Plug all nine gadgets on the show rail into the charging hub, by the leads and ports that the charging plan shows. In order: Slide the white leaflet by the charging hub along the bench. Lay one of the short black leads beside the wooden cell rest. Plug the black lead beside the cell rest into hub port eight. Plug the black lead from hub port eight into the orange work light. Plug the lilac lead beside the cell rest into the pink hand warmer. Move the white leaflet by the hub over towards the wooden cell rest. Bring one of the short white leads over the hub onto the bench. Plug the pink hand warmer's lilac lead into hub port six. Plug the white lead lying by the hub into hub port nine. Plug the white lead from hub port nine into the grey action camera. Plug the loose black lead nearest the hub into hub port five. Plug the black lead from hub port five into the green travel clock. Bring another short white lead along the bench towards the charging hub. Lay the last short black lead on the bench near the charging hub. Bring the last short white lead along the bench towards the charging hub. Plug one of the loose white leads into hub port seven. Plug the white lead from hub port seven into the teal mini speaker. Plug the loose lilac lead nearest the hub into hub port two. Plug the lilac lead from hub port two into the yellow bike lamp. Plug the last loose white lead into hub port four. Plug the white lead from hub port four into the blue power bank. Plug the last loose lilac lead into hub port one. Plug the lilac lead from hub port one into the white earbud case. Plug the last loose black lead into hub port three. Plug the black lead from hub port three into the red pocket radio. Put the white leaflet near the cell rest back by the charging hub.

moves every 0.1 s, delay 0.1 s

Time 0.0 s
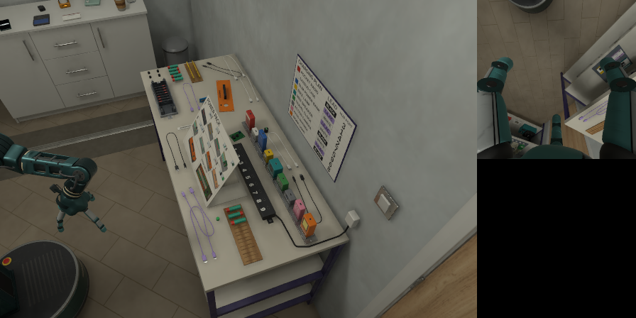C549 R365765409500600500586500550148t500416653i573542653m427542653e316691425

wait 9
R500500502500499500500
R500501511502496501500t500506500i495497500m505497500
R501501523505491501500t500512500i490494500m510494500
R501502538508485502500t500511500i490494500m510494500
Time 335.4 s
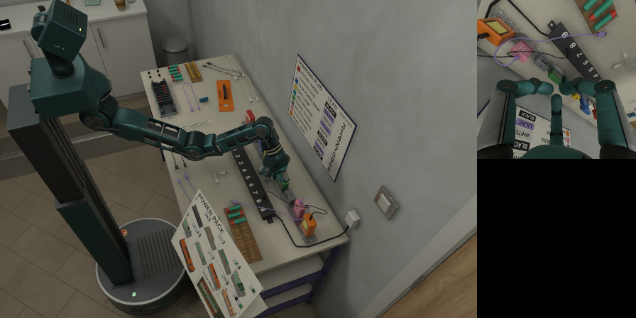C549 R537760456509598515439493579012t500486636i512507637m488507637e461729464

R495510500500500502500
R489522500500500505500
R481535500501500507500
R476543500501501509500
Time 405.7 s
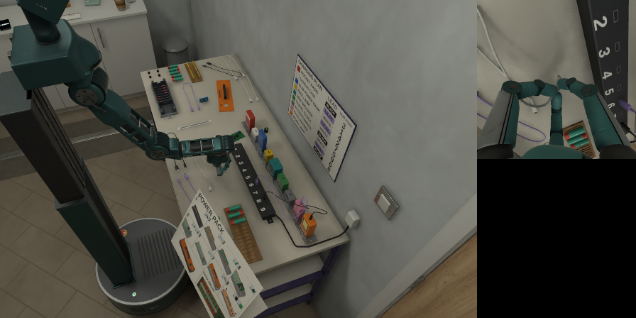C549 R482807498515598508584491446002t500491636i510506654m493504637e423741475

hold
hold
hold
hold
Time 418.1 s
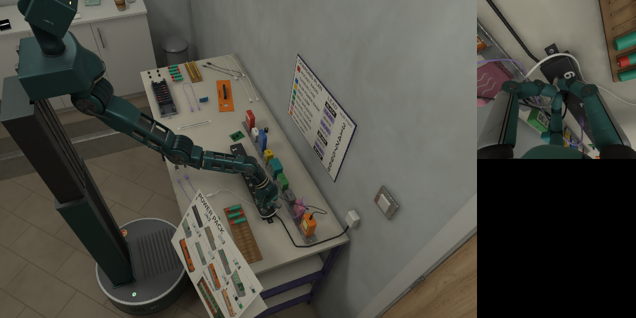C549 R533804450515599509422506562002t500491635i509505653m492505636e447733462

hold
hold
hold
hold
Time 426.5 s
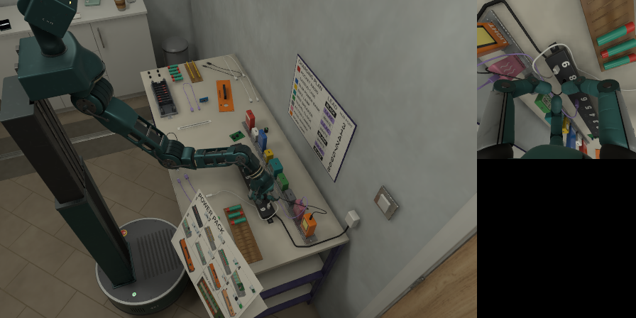C549 R529787449521598506424512564018t500482636i515509636m485509637e438740463

hold
hold
R491504504499500502500t500501500i499499500
R481509509499501505500t500501499i498499499m503498498
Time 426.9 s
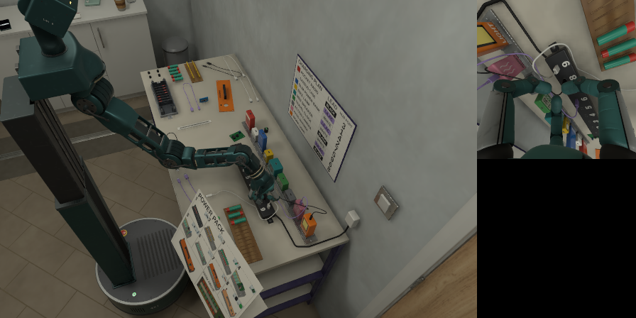C549 R529788449520598506424512564018t500482636i515509636m485509637e439740463

R468515516498501507500t500501500i499499500m501500499
R460518520497500509500
R454520522497500510500i500500501
R453519522497500510500m499500501
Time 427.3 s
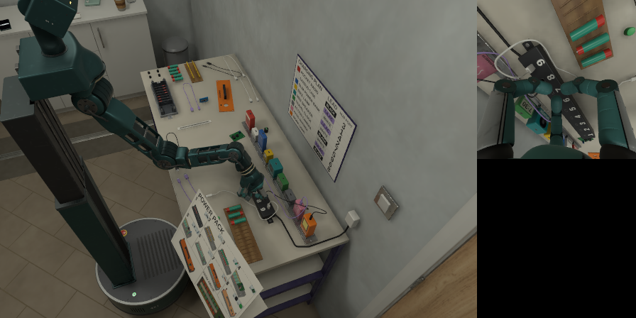C549 R515794456510600502424506564016t500484636i514508636m486508636e432746467

R453518521497500510500
R453517520497500510500
R453516520497500510500
R453516520497500509500
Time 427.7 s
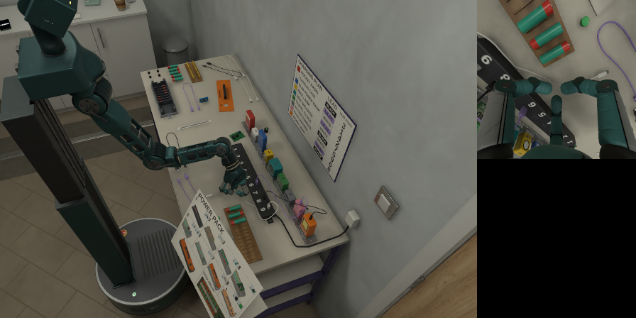C549 R494802464496600498423498564016t500483636i514508637m486508637e420753471

R459513517498500508500
R465510513499500507500
R475507509499500505500
R483505506499500504500
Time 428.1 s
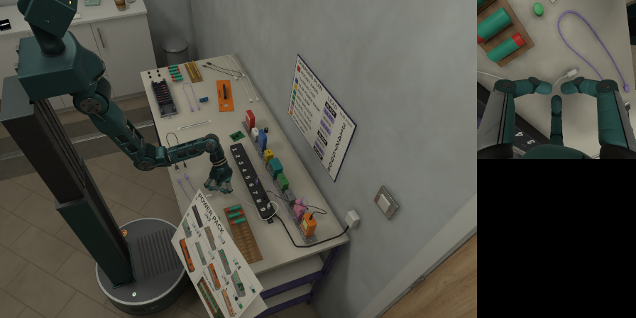C549 R478806471486599495424493564016t500483636i514508637m486508637e409757473

R490503503
R495501502
hold
hold
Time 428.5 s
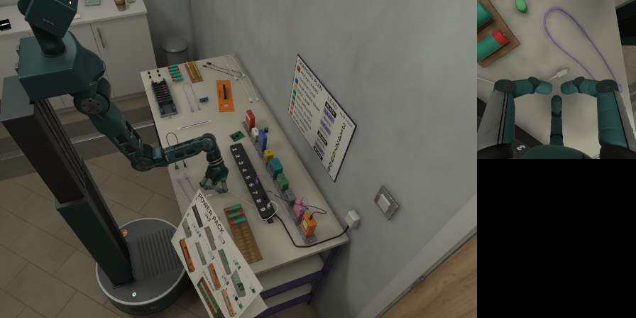C549 R474807472484598494424491565016t500483636i514508637m486508637e406757473

hold
R496514498500503500500
R493526496500506500500
R494528497
R498520499
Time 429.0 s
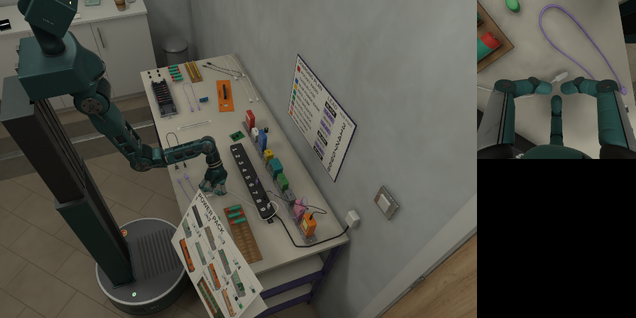C549 R472813471483598495427491568016t500483636i514508637m486508637e405758473

R500514500
R500510500
R500509500
R500510500
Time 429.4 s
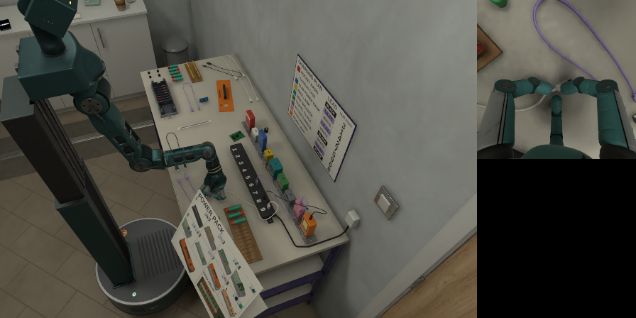C549 R472819471483598495428491569016t500483636i514508635m486508637e404758473

R500510501
Ri501500504
Rt500501500i501500503m501499500
Rt500503499i499499501m504498498
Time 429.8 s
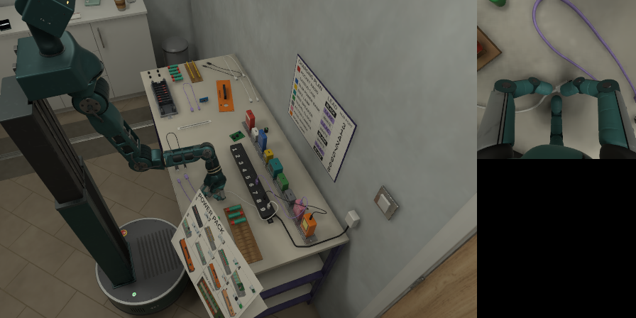C549 R472820471484599495428492568015t500484636i514508633m486508636e404758473

Rt500504498i497498500m505497497
R500508500
Rt500504499i495497500m506497497
Rt500501501i499499503m501499500
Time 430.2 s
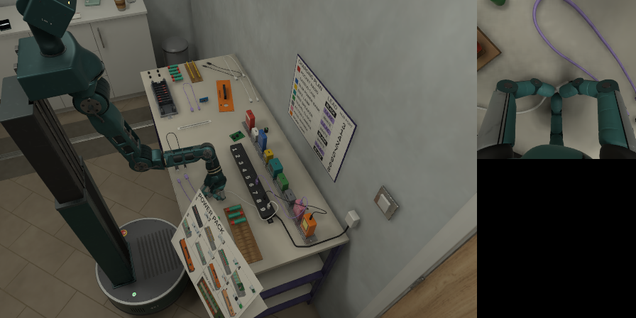C549 R472820471484599495428492569008t500488633i512507630m491505633e404758473

hold
Rt500501501i500500504m501499500
R499502501i499500503m502499499
R499496501t500502500i498499503m503498499
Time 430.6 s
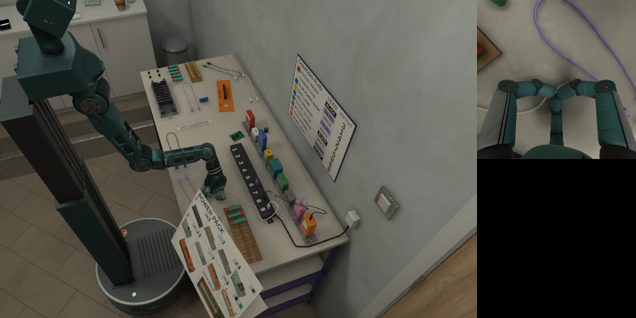C549 R472820471484599495428492569004t500489633i509505630m492505633e405758473

R499489501t500504499i497499502m504498498
R500484501t500505498i496498500m506497497
R499479500t500505498i496497498m506496497
R499476500t500505498i495497497m507496496
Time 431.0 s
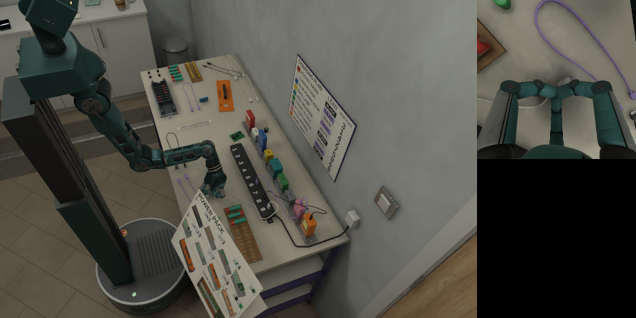C549 R472816471483598495428491568000t500491634i507504633m493504633e404758473

R500478499t500506497i494496496m508496495
R501485500t500500503i501501504m500500503
R501492500t500502503i499499504m502499503
Rt500503502i498499503
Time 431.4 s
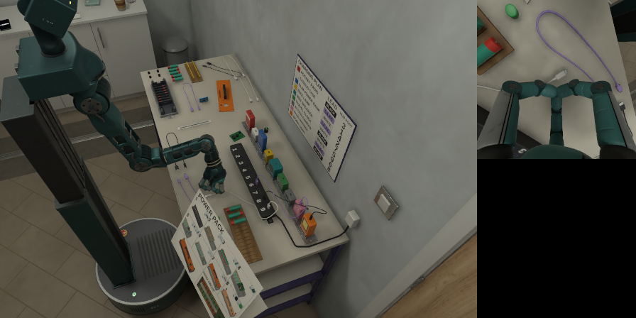C549 R472808471484599495428491568000t500492636i508504635m493504636e404758473

Ri496498501m503498500
Rt500504497i496498497m505497496
R501500501t500503497i497498497m504498497
R504500502t500499497i501501497m500500497
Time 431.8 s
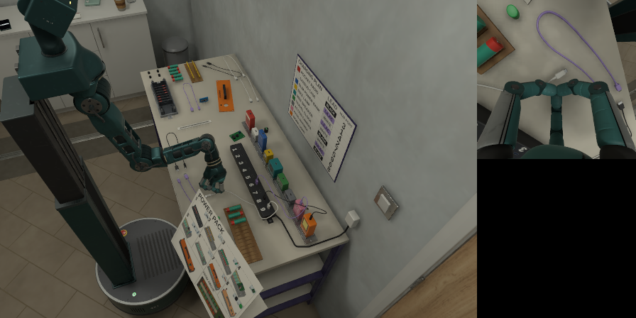C549 R472807471483598495428491568000t500492638i507504637m493504638e405758473

R505500502t500493498i505503499m495503498
R504500501t500492499i507504500m493504499
hold
hold
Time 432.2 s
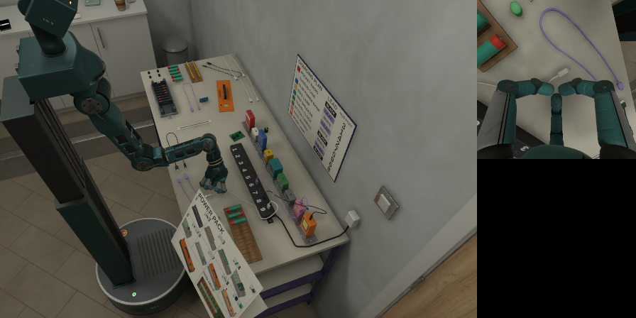C549 R474807472483598495428491568011t500486636i512507636m489506636e406757473

hold
hold
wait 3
R500501500
hold
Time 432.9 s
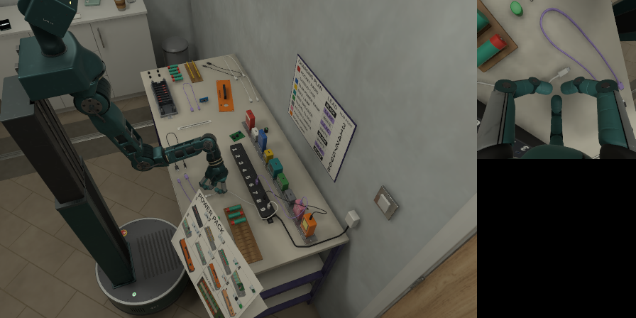C549 R474807472483598495428491568015t500484637i514508637m486508636e406757473

hold
hold
R495513499500498500500
R490525497500496500500
R491527497
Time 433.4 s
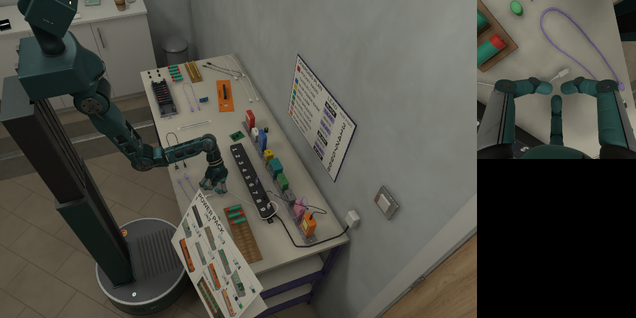C549 R473809471484599495427491568015t500484637i514508637m486508636e405758473

R497520499
R500514500
R500510500
R500509500
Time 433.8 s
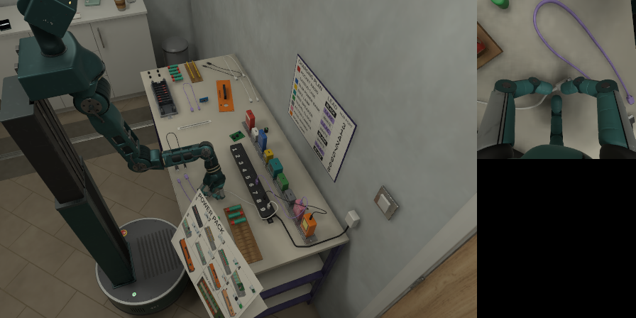C549 R471818471483598495425491566015t500484637i514508637m486508636e403758473

R500510500
hold
R500508500i500500504
Rm499501501
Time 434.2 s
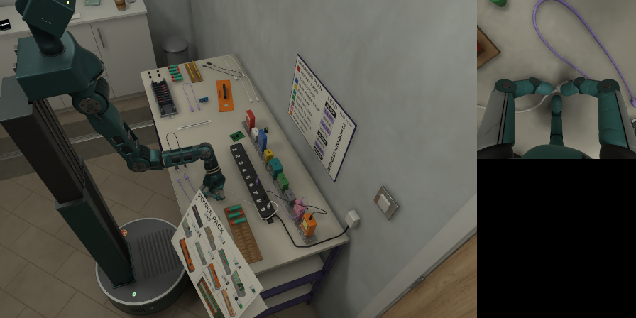C549 R471820471484599494425492566015t500484636i514508633m487508636e403758473

Rt500499501i501501506
hold
Ri503502507
Rt500498502i504502508m498501502
hold
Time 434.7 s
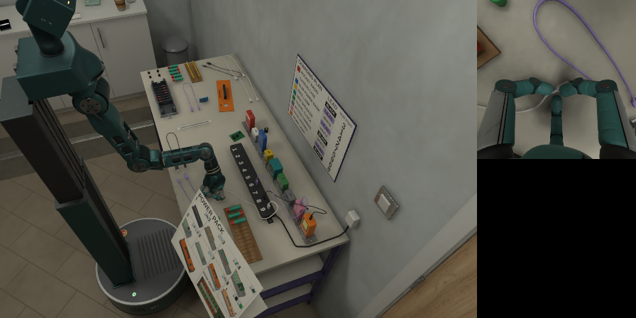C549 R471820471484599494425492566013t500485636i512507633m487508636e403758473

Ri505503509m497501502
Ri506503509
Ri507504510
Rt500500501i504502508m500500502
Rt500505500i499499504m504498500
Ri498499503
Rt500505500i498499502m505497500
Rt500504500i498499503m504498500
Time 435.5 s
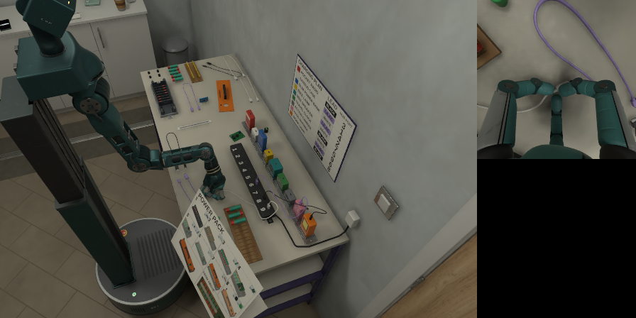C549 R471820471484599494425492566008t500488636i511506634m489507636e403758473

Rt500499500m504498500
Ri503502504m504498500
Rt500505497i497499500m506496495
Rt500512492i490494494m514492488
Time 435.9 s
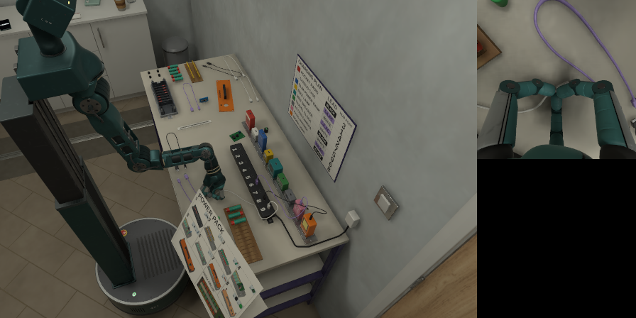C549 R471820471484599494425492566004t500488636i508505632m492505636e403758473

R499508500t500517487i484491487m520489480
hold
Ri486492489
hold
hold
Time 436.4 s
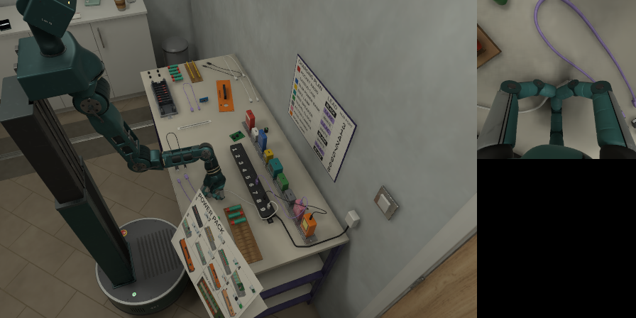C549 R471820471484599495425492566000t500491635i506504630m493504635e403758473

R499505500
R499502500
R499499500
R498496500i486492489
R499493500t500516488i485491488
R499490500t500513491i489493492m517490485
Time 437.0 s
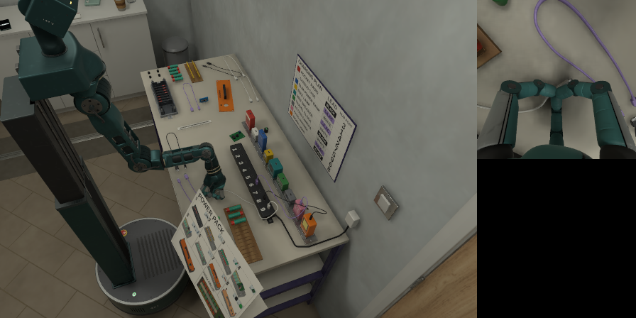C549 R471819471483598495425491566000t500491635i506504632m493504635e403758473

R500485500t500512492i490494493m515491487
R500482500
R500481500
R500482500m516491486
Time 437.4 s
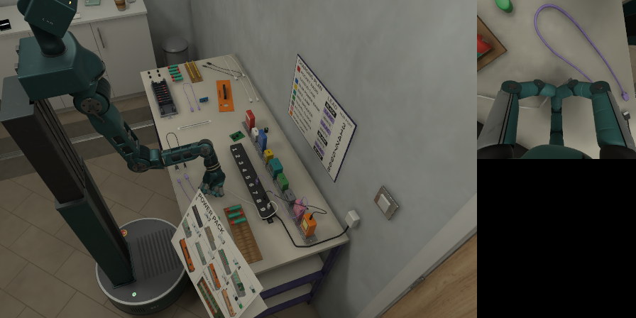C549 R471814471484599495425491566000t500491636i506504633m493504636e402758473

R500486500
R500491500t500513491
R500495500
Ri489494491
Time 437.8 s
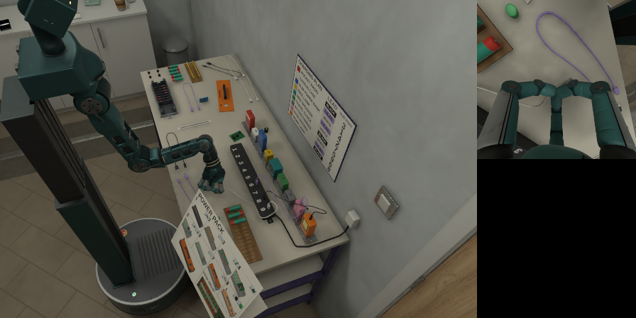C549 R471808471484599495425491566000t500491636i506504633m493504637e403758473

hold
hold
Ri499499504
Ri505503506
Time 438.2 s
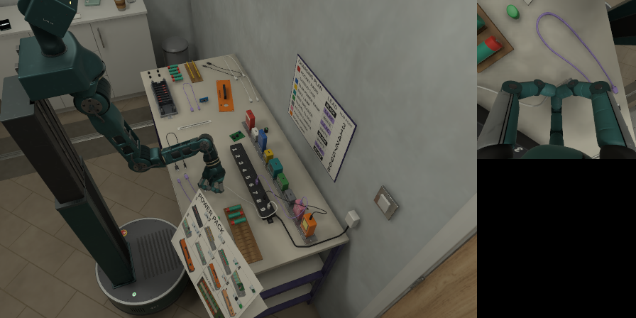C549 R471807471483598495425491566000t500491637i506504633m493504637e403758473

Ri505503506
Ri507504507
Ri509505507
Ri510506507m516491484
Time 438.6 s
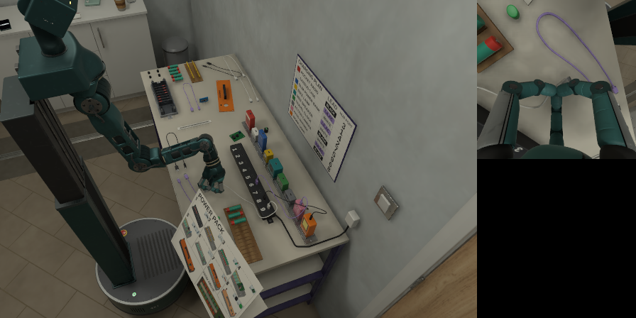C549 R471807471483598495425491566001t500491637i509505637m493504638e403758473

Ri510506507
Ri506504505
hold
hold
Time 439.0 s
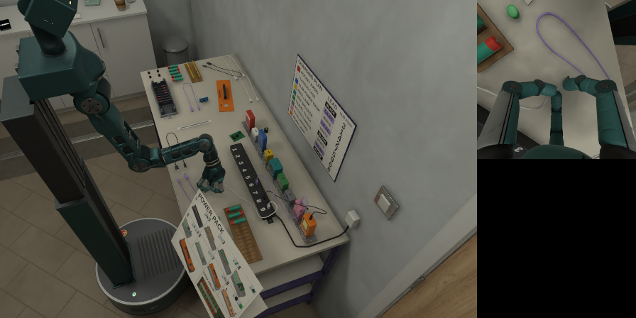C549 R471807471484598495425491566009t500491637i518510644m493504638e403758473

Ri493496502
hold
hold
Ri492496501
